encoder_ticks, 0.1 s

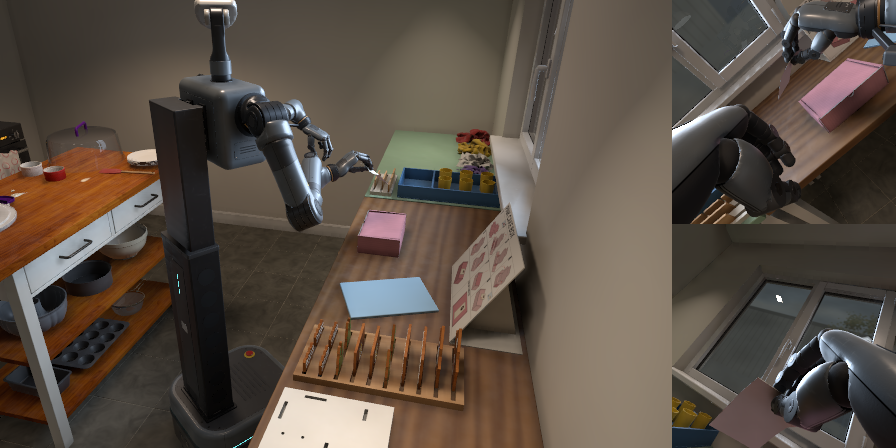R joints -2 37 -40 128 109 65 -92, 537 -160 262, 88 -19 -44, 41 -17 90, 0, tips 17 41 123, 24 53 124, 6 55 124, -13 52 121. L joints 36 66 -51 126 65 -44 5, 511 82 241, 6 -11 -99, -51 85 -13, 16, tips 16 -31 124, 25 -63 124, 6 -63 125, -13 -40 67. Torso joints 841. Base. Camera -712 -1451 891, 59 68 -44, 76 -64 2
2026,2466,1595,3506,3286,2786,1005,0,17,41,123,24,53,124,6,55,124,-13,52,121,2460,2795,1473,3476,2787,1546,2102,16,16,-31,124,25,-63,124,6,-63,125,-13,-40,67,841,0,0,2048

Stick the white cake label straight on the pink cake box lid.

2025,2467,1595,3506,3286,2786,1005,0,19,49,120,23,46,121,6,50,122,-13,52,121,2460,2795,1473,3477,2785,1546,2104,16,16,-31,124,25,-63,125,6,-63,125,-13,-40,67,841,27,-1,1986
